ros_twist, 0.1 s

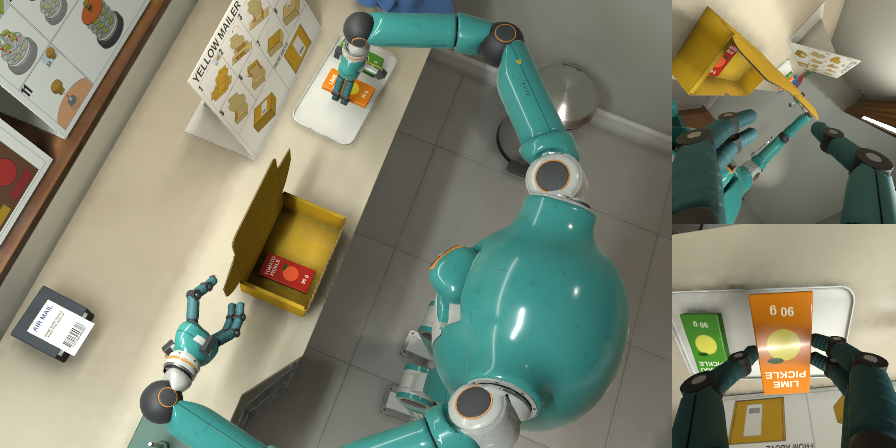R 523 -427 906, 0 0 -100, 6 100 0, 53, tips 0 -35 145, 12 35 146, -12 35 146. L 549 201 1076, -2 -94 -33, 70 -25 67, 60, tips 0 39 145, 12 -38 146, -12 -38 146. Base. Camera 337 452 2390, 5 -34 -94, -92 -38 9

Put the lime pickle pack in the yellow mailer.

right_twist: {linear: {x: -0.102, y: 0.310, z: 0.069}, angular: {x: 0.03, y: 0.04, z: 0.13}}
right_gripper: {position: 0.038}
right_thumb: {thumb_x: 0.000, thumb_y: 0.000, thumb_z: 0.000}
right_index: {index_x: 0.000, index_y: 0.000, index_z: 0.000}
right_middle: {middle_x: 0.000, middle_y: 0.000, middle_z: 0.000}
left_twist: {linear: {x: 0.000, y: 0.000, z: 0.000}, angular: {x: 0.00, y: 0.00, z: 0.00}}
left_gripper: {position: 0.060}
left_thumb: {thumb_x: 0.000, thumb_y: 0.000, thumb_z: 0.000}
left_index: {index_x: 0.000, index_y: 0.000, index_z: 0.000}
left_middle: {middle_x: 0.000, middle_y: 0.000, middle_z: 0.000}
cmd_vel: {linear: {x: 0.000, y: 0.000}, angular: {z: 0.00}}
